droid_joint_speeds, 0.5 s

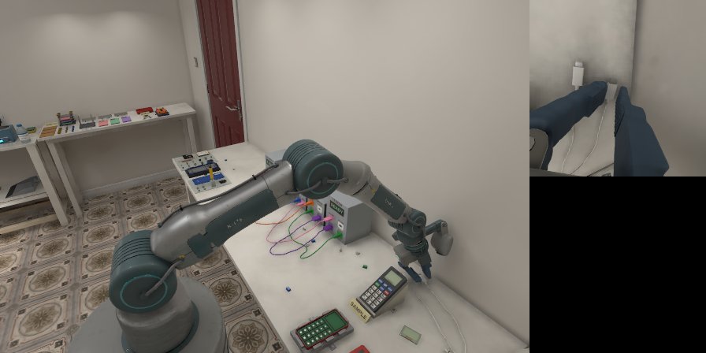R joints 10 63 70 -12 24 112, 802 -151 28, 39 -15 -91, 85 -34 41, 19. Torso joints 223. Base. Camera 45 -533 776, 41 78 -47, 87 -49 -5

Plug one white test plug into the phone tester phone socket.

[0.01, 0.05, -0.08, 0.09, 0.12, -0.10, 0.79, 0.000, 0.000, 0.000, 0.000]
